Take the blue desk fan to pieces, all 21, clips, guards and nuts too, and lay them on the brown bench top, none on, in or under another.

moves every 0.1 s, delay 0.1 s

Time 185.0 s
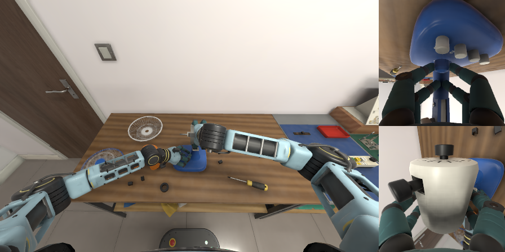C547 R509611338488575566498566425081t519454631i519551631m481551632r481453632e589580285 L496653334568565535455500589021t519519630i519482631m481490628r481508628e400596269 E500547

Ri497438480m497434479r497561479
Ri497439480m497434479r497560479 L499499498t500493498i500510496m500502499r500498499
Ri497439481m497435480r497560480 Lt500491497i500512495m500504498r500496498
Ri497439481m497435480r497560480 Li500512496
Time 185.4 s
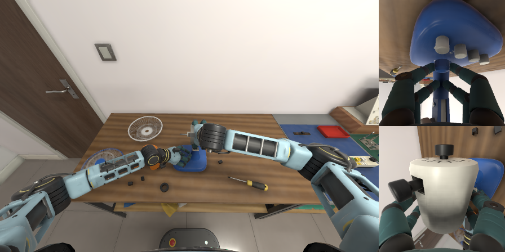C547 R509611338488575566498566425081t519454631i519551631m481551632r481453632e589580285 L496653334568565535455500589021t519519631i519482630m481490628r481509628e400596269 E500547

Rt500539493i497439481m497435480r497560480 L499499498t500490498i500513496m500504499r500496499
Ri497439481m497435480r498560480 Lt500490497
Ri497439481m498435480r498560480
Ri498439481m498435480r498560480 Lt500493498i500512496m500500501r500501500
Ri498439480m498434479r498560479 L499497498t500496499i500508498m500496502r500504502
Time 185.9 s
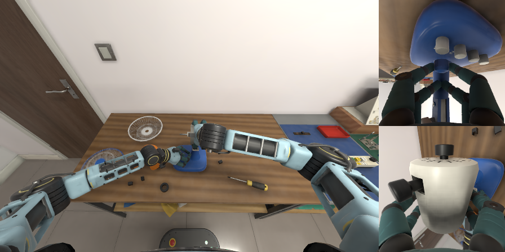C547 R509611338488575566498566425081t519454631i519551631m481551632r481453632e589580285 L495653334568565535455500589020t519518630i519481631m481492627r481506627e400595269 E500547

Ri498439480m498434479r498560479 L496489496t500498499i500506498m500494502r500506502
Ri498439480m498435479r498560479 L491480493500499500500t500498500i500505499m500494502r500506503
Ri498439481m498435480r498560480 L481481485500494500500t500498500i500504499m500495501r500505502
Ri498439481m498435480r498560480 L471488475499488501500t500497499i500505498m500498500r500502500
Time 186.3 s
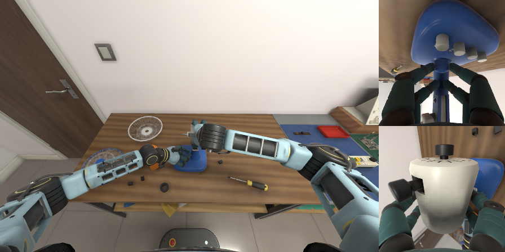C547 R508611338488575566498566425081t519454631i519551631m481551632r481453632e589580285 L494650334568565535454500589022t519519631i519481631m481488629r481511629e398594269 E500547

Ri498439481m498435480r498560480 L460498464499481501500
Ri498439481m498435480r498560480 L453505458499476501500i500504499
Ri498439481m498435480r498560480 L449509454499473501500t500495498i500508498m500503499r500497499
Ri498439481m498435480r498560480 L448510453500472501500t500492497i500513496m500507497r500493497
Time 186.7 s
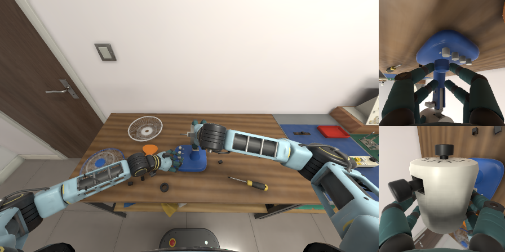C547 R509611338488575566498566425081t519454631i519551631m481551632r481453632e589580285 L482648324559566546439500579022t519519631i519481631m481486629r481513629e389594256 E500547

Ri498439481m498435480r498560480 L448510453501472500500t500490497i500516494m500510496r500490496
Ri498439481m498435480r498560480 L448511454502472499500
Ri498439481m498435480r498560480 L451512456502473499500i500515495m500504499r500496499
Ri498439481m498435480r498560480 L456515461503476499500t500492498i500513496m500501500r500499500
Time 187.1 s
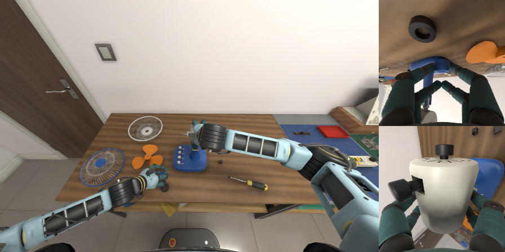C547 R509611339488574566498566425081t519454631i519551631m481551632r481453632e589580285 L465651310542566562417500556020t519518630i519482630m481493627r481506626e382591235 E500547

Ri498439481m498435480r498560480 L468522472503483499500t500494499i500511497m500499501r500501501
Ri498439481m498435480r498560480 L481529483502490499500t500495499i500509498m500497502r500503502
Ri498439481m498435480r498560480 L492527491t500496499i500506498m500495502r500505502
Ri498439481m498435480r498560480 L497520495t500497499i500505498m500494502r500506502
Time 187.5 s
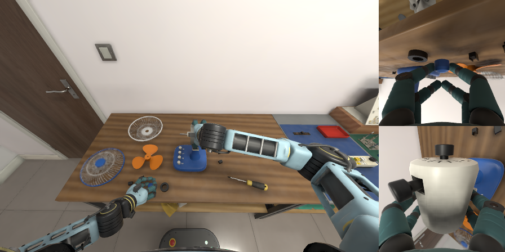C547 R509611339488574566498566425081t519454631i519551631m481551632r481453632e589580285 L452658301529564571407500538021t519519631i519482631m481491628r481507628e382589221 E500547

Ri498439481m498435480r498560480 Li500504499
Ri498439481m498435480r498560480 Lt500498499i500503499m500496501r500504501
Ri498439481m498435480r498560480 Lm500497501r500503501
Ri498439481m498435480r498560480 L500500499t500497499i500505498m500499500r500501500
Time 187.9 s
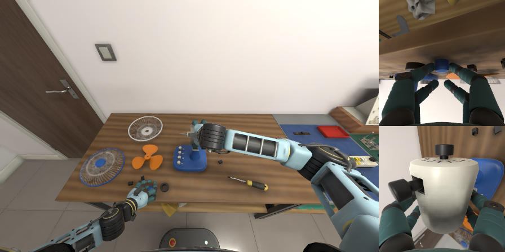C547 R509611339488575566498566425081t519454631i519551631m481551632r481453632e589580285 L452663300528564572407500536022t519519631i519481631m481486630r481512629e384591218 E500547

Ri498439481m498435480r498560480 Lt500494499i500509497m500504499r500496499
Ri498439481m498435480r498560480 Lt500492498i500512496m500508497r500492497
Ri498439481m498435480r498560480 L500499498t500496499i500506498m500503499r500497499
Ri498439481m498435480r498560480 Lt500501500i500499500m500497501r500503501
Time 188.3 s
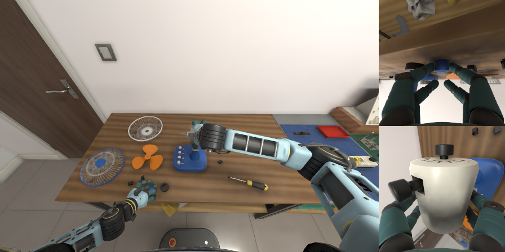C547 R509611339488575566498566425081t519454631i519551631m481551632r481453632e589580285 L452663300528564572407500536021t519518631i519481631m481488629r481510629e384591218 E500547

Ri498439481m498435480r498560480 L499498497t500503500i500497500m500493502r500507502
Ri498439481m498435480r498560480 Lt500505500i500495500m500491501r500509501
Ri498439481m498435480r498560480 L500490498t500508500i500492500m500489501r500513501
Ri498439481m498435480r498560480 L501476501t500506500i500494500m500490501r500511501
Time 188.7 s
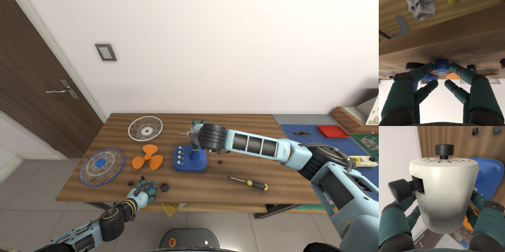C547 R509611339488575566498566425081t519454631i519551631m481551632r481453632e589580285 L451663300528564572407500536027t519521631i519478631m481484630r481515630e384591218 E500547

Ri498439481m498435480r498560480 L508470513497502502500t500503500i500497500r500509501
Ri498439481m498435480r498560480 L520474532493506506500m500496501
Ri498439481m498435480r498560480 L532483550489510509500
Ri498439481m498435480r498560480 L540489560487514511500m500498500
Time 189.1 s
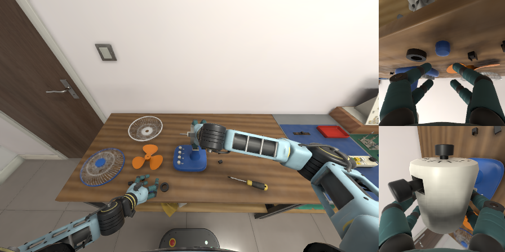C547 R509611339488574566498566425081t519454631i519551631m481551632r481453632e589581286 L454655304527567569407499538038t519527631i519473631m481475631r481526631e381589225 E500547

Ri498439481m498435480r498560480 L544491564486516511500m500499500
Ri498439481m498435480r498560480 L546490565485517510500
Ri498439481m498435480r498560480 L546489566485517509500
Ri498439481m498435480r498560480 L546488567485517508500
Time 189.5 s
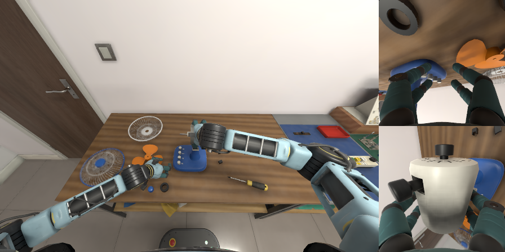C547 R509611339488575566498566425081t519454631i519551631m481551632r481453632e589580285 L467653324527580554415494552038t519527631i519473631m481473631r481527631e392600248 E500547

Ri498439481m498435480r498560480 L545489567486518508500
Ri498439481m498435480r498560480 L545489567486518507500
Ri498439481m498435480r498560480 L537490555489515506500
Ri498439481m498435480r498560480 L523492533493509503500
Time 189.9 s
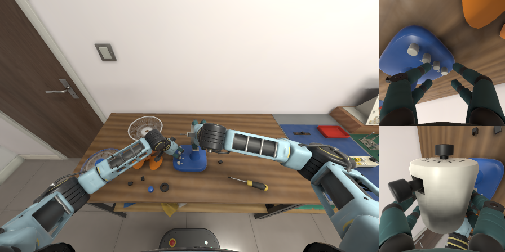C547 R508611338488575566498566425081t519454631i519551631m481551632r481453632e589580285 L482651346528590533427497569038t519527631i519473631m481473631r481527631e412600274 E500547

Ri498439481m498435480r498560480 L510495513
Ri498439481m498435480r498560480 L501497502
Ri498439481m498435480r498560480
Ri498439481m498435480r498560480
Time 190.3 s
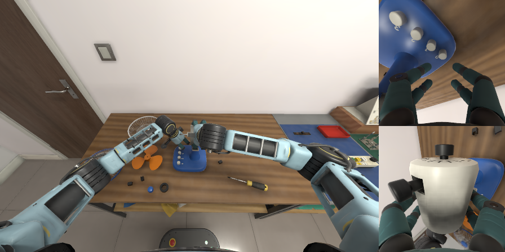C547 R508611338488575566498566425081t519454631i519551631m481551632r481453632e588580285 L489650354528593524433500575038t519527631i519473631m481473631r481527631e423596283 E500547

Ri498439481m498435480r498560480
Ri498439481m498435480r498560480
Ri499439481m499435480r499560480
Ri499439481m499435480r499560480
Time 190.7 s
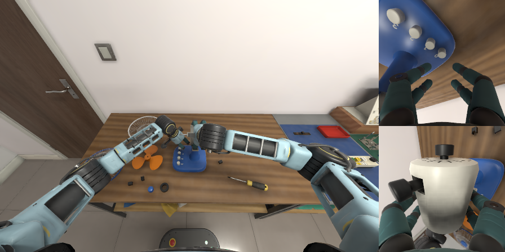C547 R508611338487575565498566425081t519454631i519552631m481551632r481454632e589580285 L489650355528593525433500574038t519527631i519473631m481473631r481527631e423596283 E500547

Ri499439481m499435481r499559480
Ri499439481m499435481r499559480
Rt499538493i499439481m499435480r499559480
Ri499439481m499435480r499559480
Ri499439481m499435480r499559480 L500501498t500496500i500504500m500504500r500496500
Ri499439481m499435480r499559480 L498511497500499500500t500491498i500514497m500514497r500486497
Ri499439482m499435481r499559481 L497522496500498500500t500496500i500504500m500504500r500497500
Ri499439482m499435481r499559481 L497524496t500489497i500516495m500517495r500484495
Ri499439482m499435481r499559481 L498518497t500502501i500496501m500496501r500504501
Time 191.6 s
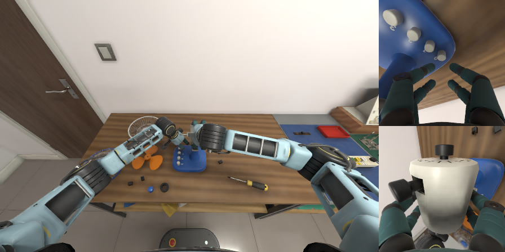C547 R508611338487575565498566425081t519454631i519552631m481551632r481454632e589580285 L488653354528593525432500574023t519521630i519481630m481481630r481519630e423597282 E500547

Ri499439481m499435480r499559480 L499509498
Ri499439481m499435480r499559480 Li500491503
Ri499439481m499435480r499559480 Li500496501
Ri499439481m499435480r499559480
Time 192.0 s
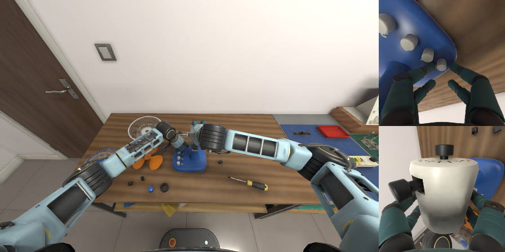C547 R508611338487575565498566425081t519454631i519552631m481551632r481454632e589580285 L488658354527593525432500573027t519522631i519479631m481479631r481521630e424598281 E500547

Ri499439481m499435480r499559480
Ri499439481m499435480r499559480
Ri499439481m499435480r499559480 Lt500495500i500504500m500504500r500496500
Ri499439481m499435480r499559480
Ri499439481m499435480r499559480 Lt500495500i500504500m500504500
Ri499439481m499435480r499559480 Lt500495500i500504500m500504500r500496500
Ri499439481m498435480r498559480 Lt500495500i500504500m500504500r500496500
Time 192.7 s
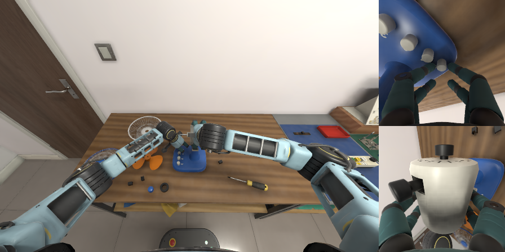C547 R508611338487575565498566425081t519454631i519552631m481551632r481454632e589580285 L488658354527593525432500573021t519518631i519481631m481481631r481519631e424598281 E500547

Ri498439481m498435480r498559480 Lt500495500i500504500m500504500
Ri498439481m498435480r498559480 Lt500500499i500504500m500504500r500496500
Ri498439481m498435480r498559480 Lt500500499i500499500m500504500
Ri498439481m498435480r498559480 Li500499500m500504501r500496501
Ri498439481m498435480r498559480 Lt499500500m500504500r500496500
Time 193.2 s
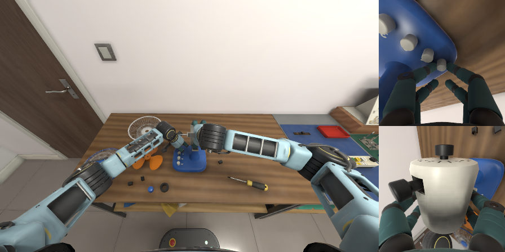C547 R508611338487575565498566425081t519454631i519552631m481551632r481454632e589580285 L488658354527593525432500573015t519515631i519484631m481486631r481514631e424598281 E500547

Ri498439481m498435480r498559480 Lm500505500r500496500
Ri498439481m498435480r498559480 Lm500506500r500495500
Ri498439481m498435480r498559480
Ri498439481m498435480r498559480 Lt501500500m500504500r500496500
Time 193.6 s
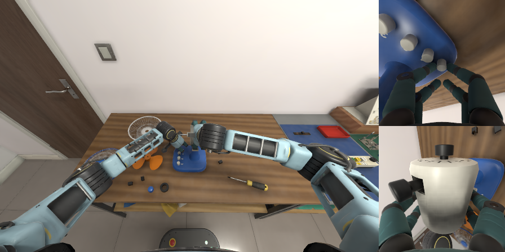C547 R508611338487575565498566425081t519454631i519552631m481551632r481454632e589580285 L488658354527593525432500573016t518515631i519483631m481492631r481510631e424598281 E500547

Ri498439481m498435480r498559480 Lt501494498i500511496m500510495r500491496
Ri498439481m498435480r498559480 Lt500479489i500532482m500530479r500470480
Ri498439481m498435480r498559480 Lt500467479i500546464m500543459r500457460
Ri498439481m498435480r498559480 Lt500465475i500548456m500545451r500455452
Ri498439481m498435480r498559480 Lt500468479i500545461m500543456r500457457
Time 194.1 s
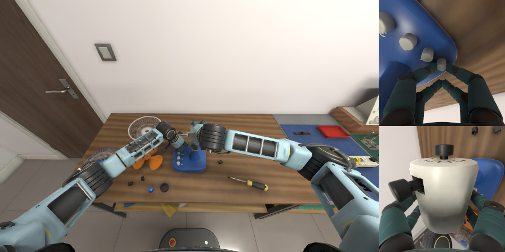C547 R508611338487575565498566425081t519454631i519552631m481551632r481454632e589580285 L488658354527593525432500573009t518512629i519487630m481496630r481505630e424598281 E500547

Ri498439481m498435480r498559480 L499497498t500473484i500540469m500538465r500461466
Ri498439481m498435480r498559480 L499495498t500478489i500534478m500533474r500467475
Ri498439481m498435480r498559480 L499494498t500484493i500527485m500526482r500474483
Ri498439481m498435480r498559480 L500492498t500483492i500528484m500527481r500473482
Ri498439481m498435480r498559480 L501491498t500478489i500533480m500532476r500468477
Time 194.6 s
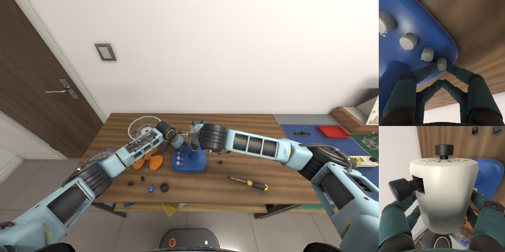C547 R508611338487575565498566424081t519454631i519552631m481551632r481454632e589580285 L488657354527593525432500573009t518513630i519487630m481496630r481506630e424598281 E500547

Rt500538493i498439481m498435480r498559480 L500491498t500475485i500537474m500536470r500464471
Ri498439481m498435480r498559480 Lt500480490i500531482m500530478r500470479
Ri498439481m498435480r498559480 Lt500484493i500525487m500525484r500475484
Ri498439481m498435480r498559480
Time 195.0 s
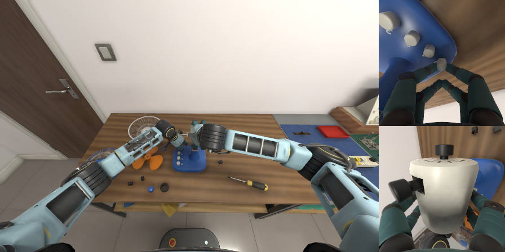C547 R508611338487575565498566424081t519454631i519552631m481551632r481454632e589581285 L488655354528593526432500573009t518512629i519487630m481496630r481506630e423598281 E500547

Ri498439481m498435480r498559480 L500499499i500526486
Ri498439481m498435480r498559480
Ri498439481m498435480r498559480 L499497497t500486494i500523489m500522486r500478487
Ri498439481m498435480r498559480 L494486490t500490496i500518492m500518490r500483491
Ri498439482m498435481r498559481 L488474480500502500500t500492497i500514494m500514492r500486493
